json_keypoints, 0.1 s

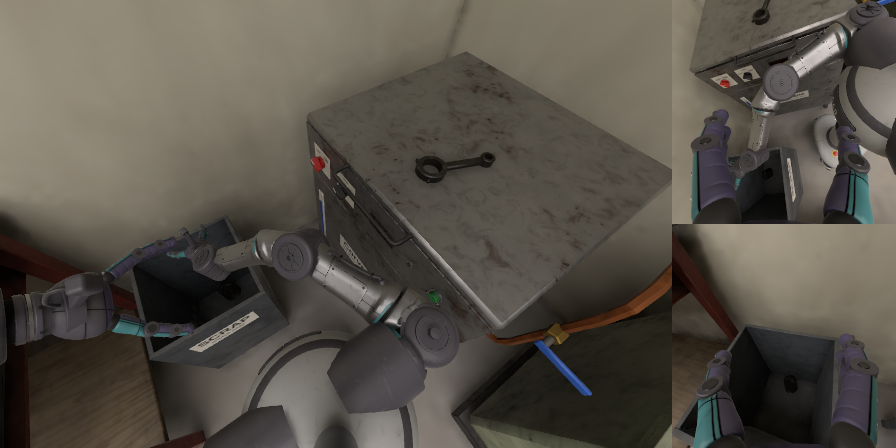R 511 118 785, 84 30 -44, 32 -95 -3, 83, tips 0 -50 96, 8 49 97, -8 49 97. L 214 66 1103, 8 -73 -67, -93 19 -31, 83, tips 0 50 96, 8 -49 97, -8 -49 97. Camera 38 -36 1391, 44 -28 -85, -54 -84 0
{"right": {"points": [409.8, 82.0, 838.5, 494.4, 167.2, 787.1, 527.7, 69.5, 783.7], "thumb": [0.0, -50.0, 95.9], "index": [7.6, 49.0, 96.6], "middle": [-7.6, 48.6, 96.9]}, "left": {"points": [204.6, 154.4, 1184.3, 165.8, 76.2, 1087.1, 261.8, 56.4, 1119.6], "thumb": [0.0, 50.0, 96.0], "index": [7.6, -49.4, 96.7], "middle": [-7.6, -49.4, 96.7]}}

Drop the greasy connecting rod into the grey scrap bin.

{"right": {"points": [409.8, 82.0, 838.2, 494.4, 167.2, 786.7, 527.7, 69.6, 783.3], "thumb": [0.0, -49.4, 95.8], "index": [7.6, 48.5, 96.6], "middle": [-7.6, 49.0, 96.8]}, "left": {"points": [204.6, 154.4, 1184.2, 165.9, 76.2, 1087.0, 261.8, 56.4, 1119.5]}}
